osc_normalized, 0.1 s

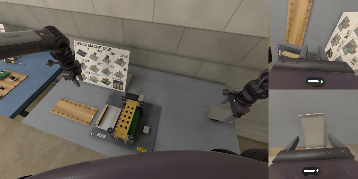R 334 -562 926, 0 0 -100, 92 -38 0, 104. L 588 267 1002, 0 0 -100, 98 -19 0, 36. Base. Camera 128 -11 1508, 58 -7 -81, -12 -99 0

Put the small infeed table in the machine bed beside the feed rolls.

[0.000, 0.000, -0.050, 0.000, 0.000, 0.000, -0.88, 0.000, 0.000, 0.000, 0.000, 0.000, 0.000, 0.34, 0.000, 0.000, 0.000]
